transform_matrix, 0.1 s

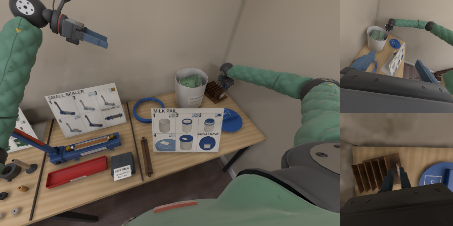R 803 -741 133, 8 -33 -94, -97 -23 0, 19. L 747 16 631, -10 -85 -52, -97 -3 22, 110. Base. Head -20 50. Camera 138 -31 876, 60 -22 -77, -34 -94 0
right matrix: 0.213 -0.974 0.081 0.803 -0.915 -0.228 -0.332 -0.741 0.342 -0.003 -0.940 0.133; gripper: 0.019
left matrix: 0.204 -0.974 -0.096 0.747 -0.524 -0.026 -0.852 0.016 0.827 0.224 -0.515 0.631; gripper: 0.110
base: 0.000 0.000 0.000
head: -0.349 0.874

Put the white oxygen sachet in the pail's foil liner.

right matrix: 0.213 -0.974 0.081 0.803 -0.915 -0.228 -0.333 -0.742 0.343 -0.003 -0.939 0.108
left matrix: 0.204 -0.974 -0.095 0.747 -0.522 -0.026 -0.852 0.016 0.828 0.224 -0.514 0.631
